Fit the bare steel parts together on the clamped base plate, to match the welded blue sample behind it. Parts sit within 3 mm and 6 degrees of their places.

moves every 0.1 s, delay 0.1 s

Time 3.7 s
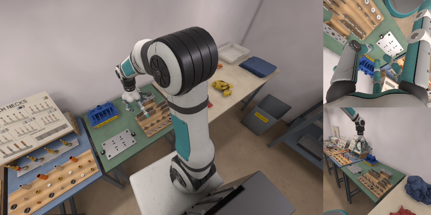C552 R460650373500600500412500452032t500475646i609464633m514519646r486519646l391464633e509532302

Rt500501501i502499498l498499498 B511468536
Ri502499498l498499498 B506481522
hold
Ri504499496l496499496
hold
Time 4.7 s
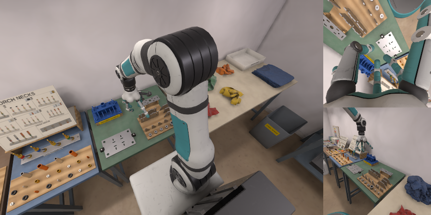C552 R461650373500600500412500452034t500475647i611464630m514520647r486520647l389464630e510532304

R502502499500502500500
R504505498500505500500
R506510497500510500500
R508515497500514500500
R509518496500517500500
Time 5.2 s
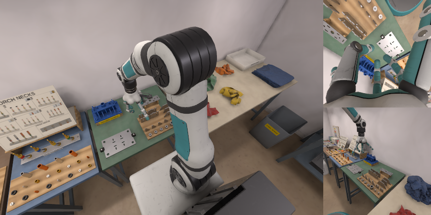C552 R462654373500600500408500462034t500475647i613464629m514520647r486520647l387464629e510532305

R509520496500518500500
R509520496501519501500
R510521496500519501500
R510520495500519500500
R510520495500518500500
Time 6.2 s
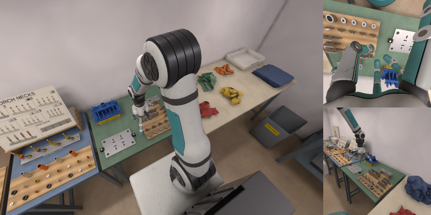C552 R470677369500600500405500530034t500475647i613464629m514520647r486520647l387464629e506536313

R509519496500519500500
R508519496500519500500
R507518496500519501500
R507516497500518501500
R507515497500518500500
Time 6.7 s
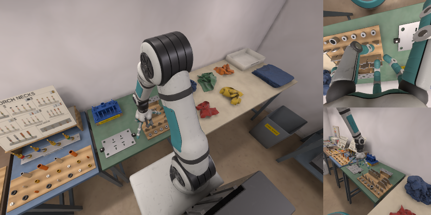C552 R474688367500600500421500561034t500475647i613464629m514520647r486520647l387464629e504539319

R506514497500519500500
R505514497500519500500
R505514498501518500500
R506517498501516500500
R508529496500509500500
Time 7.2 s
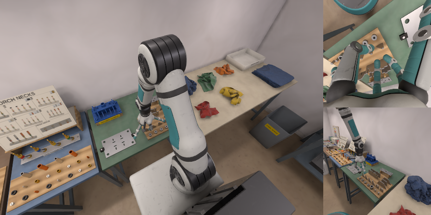C552 R477696366500600500446500584034t500475647i613464629m514520647r486520647l387464629e502543324

R509541495500503500500
R507542497
R505535498
R503523499
R502513499
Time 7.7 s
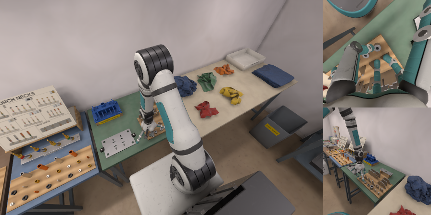C552 R480716364500600500451500587034t500475647i613464629m514520647r486520647l387464629e496555336

R501505499
hold
hold
hold
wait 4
R501505499
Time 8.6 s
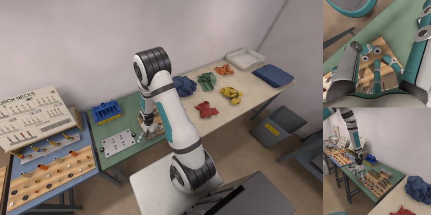C552 R480718364500600500451500587034t500475647i613464629m514520647r486520647l387464629e494558339

R501511498
R501513499
R501512499
R501507499500500501500
hold
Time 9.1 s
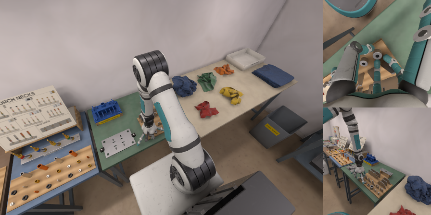C552 R480724364500600500451500587033t500475647i613464629m514520646r486520646l387464629e493562341

hold
Rt500502499m500499500r500499500
Rt500506499m498496500r502496500
Rt500505500
Rt500502500m499499500r503496500
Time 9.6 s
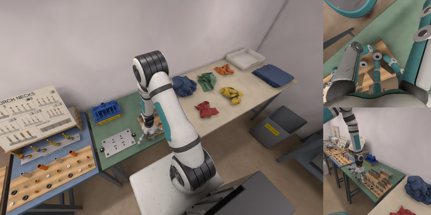C552 R479724364500600500451500587029t500478647i613464629m514519647r486518646l387464629e493562342

Rt500499500m500501500r503496500
Rt500498500m501502500r503496500
Rr503496500
R501500500r503496500
Rt500504499i499500501m498498499r501499499l501500501
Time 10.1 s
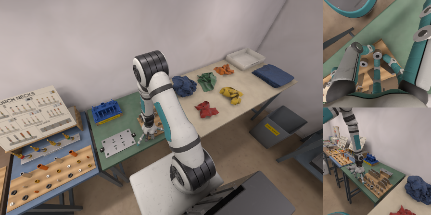C552 R479724364500600500451500587026t500477647i613464629m514519647r490513647l387464629e492562342

Rt500507497i496501504m497495498r503497497l504501504
R501499499i494502505l506502505
R501494500i494502505m498497499l506502505
R500486499t500504498i494502505m498498499r503496498l506502505
R494474498t500503499i494502505r502497499l506502505
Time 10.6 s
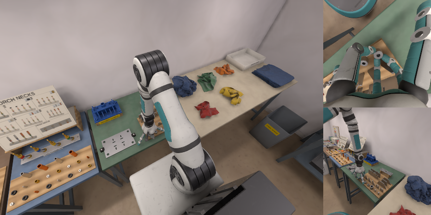C552 R480722364500600500451500587019t500482645i607465634m512516645r491512645l393465634e493562341

R485466497500499500500i494502505l506502505
R473470495500497500500t500504498i494502504m498497498r502497498l506502504
R462480494499493500500t500505498i495502503r503496498l505502503
R454490493499489500500t500505497i496501502m497496498r503496497l504501502
R451497493500487500500i495502503l505502503
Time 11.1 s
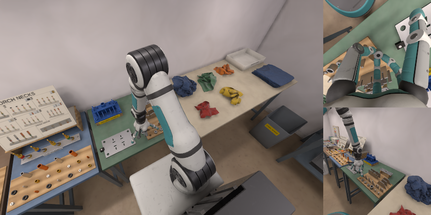C552 R465709362500600500445500583018t500482645i598468641m511515645r492512646l402468641e491552331

R450502491500487500500t500506497i494502503m497496498r503495497l506502503
R449503491500488501500r503496498
R449504492500489501500i496501502l504501502
R449504492500490501500t500505498i496501502l504501502
R449504492500490501500
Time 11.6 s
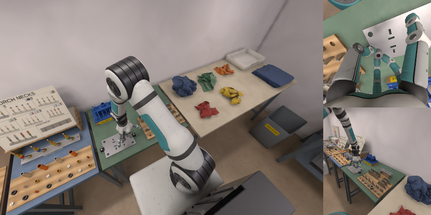C552 R438711357500600500427500569018t500482645i591470644m511515645r492512646l409470644e477558325

R449504492500489501500
R449504491500489501500
R450504491500489501500t500503499m499497499r502497499
R454505492500488501500r502497498
R458506493500488501500i501500500m498497498l499500500
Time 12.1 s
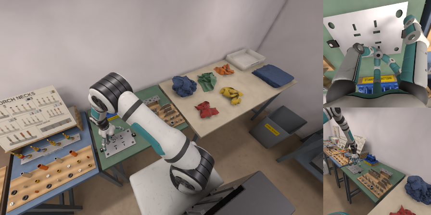C552 R410713353500600500415500553018t500482646i589471645m511515645r492512646l411471645e465569321

R466509495500492500500t500504498
R474512496
R485512497
R495509498
R501504499i501500499m499497499r501498499l499500499
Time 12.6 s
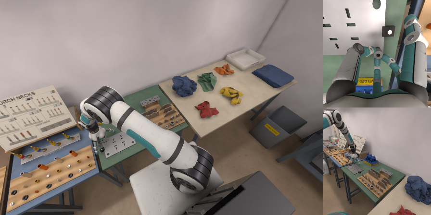C552 R395720351501600500410501544018t500482646i590471645m511515645r492512645l410471645e456581319

R501500500500500501500
hold
R501499500500500501500
hold
hold
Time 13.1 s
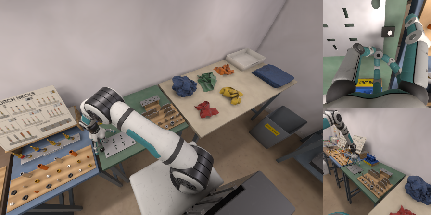C552 R395721351500600500410500544018t500482646i591471644m511515645r491512646l409471644e456582319

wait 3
R502499500499500500500m497497498
R502499501498500501500
R501499502497500502500
R501500502497500502500
R501501502497500501500
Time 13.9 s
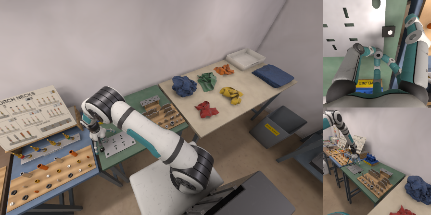C552 R395721351498600497410500544018t500482646i591471644m511515645r491512646l409471644e456582320

R502502501498500501500
R502504500
R502506500
R501505500
R501504500
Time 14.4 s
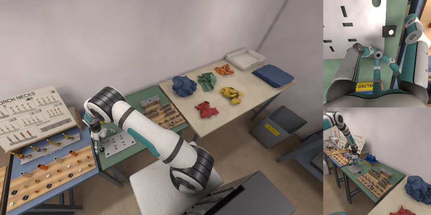C552 R395723352497600494410500544018t500482646i591471644m511515645r491512646l409471644e456584322

R501502500
hold
hold
Rm499496498
hold
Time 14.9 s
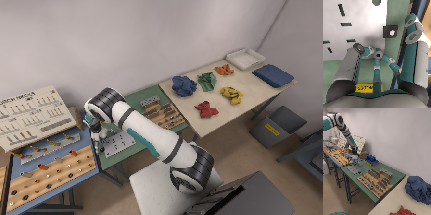C552 R395725352497600494410500544018t500482646i591471644m511515645r491512646l409471644e456585322

hold
Rt500502499m499498499r501499499
Rt500501500m499500500r499500500
Rt500499500m500501500
Rr499501500
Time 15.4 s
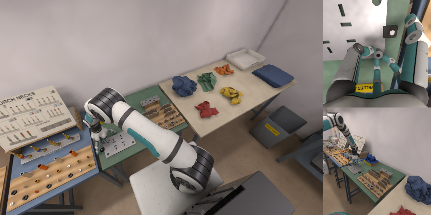C552 R395725352497600494410500544019t500481646i591471644m511515645r491512646l409471644e456585322

Rt500499500m501501500
Rt500498500m501501500r499502500
Rt500496500m503503500r498503500
Ri505498497r497504500l495498497
Ri512496493m502503501r496506501l488496493
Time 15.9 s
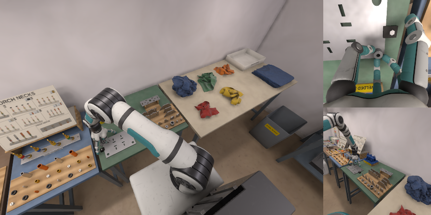C552 R395725352497600494410500544025t500478646i591471644m513518645r489515646l409471644e456585322

Rt500498500i513495492l487496492
R501496500i513496491l487496491
R501490500t500499501i511496492l489496492
R506481500i508497493l492497493
R513472502
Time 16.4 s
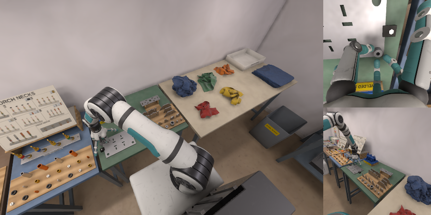C552 R395722352497600494410500544033t500475647i609465632m514520646r485520647l391465632e456584322

R525473504500503500500
R539482507500508499500
R549491509500510499500l499500499
R553495510501510499500
R553495509501510499500i501500500
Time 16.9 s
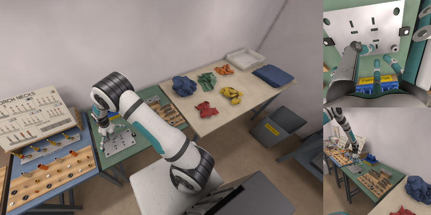C552 R413713356497600495416500554033t500475647i612463629m514520646r485520647l388464629e465570323

R553495508501510499500
R553495509501509499500
R553495509501509499500
R553495510501509499500
R553495509501509498500
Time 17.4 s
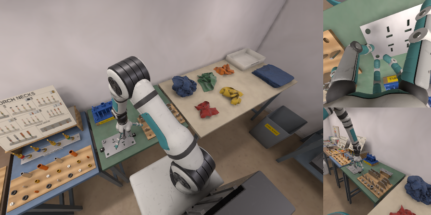C552 R442710361497600497427500568033t500475647i611464631m514520646r485520647l387464629e478559327

R553495509501510498500
R552496509501510499500i502499498
R553496509501510499500
R553496509500510498500
R550499509501510498500
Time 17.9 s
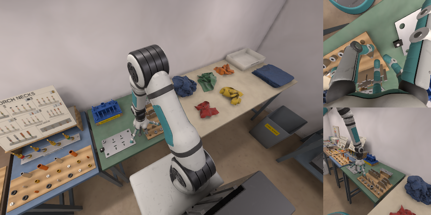C552 R470708366499600499440500580033t500475647i613463629m514520646r485520647l387464629e492553332

R546504508501510499500
R538511506501507499500
R527518505
R516519503500501499500
R507515501
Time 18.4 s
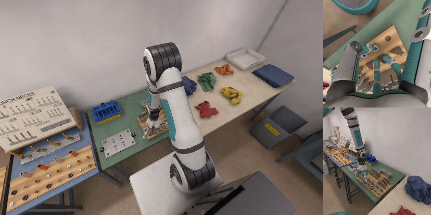C552 R489714370500600500451500587033t500475647i613463629m514520646r485520647l387464629e502554339

R502509499
hold
hold
hold
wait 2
R500499500
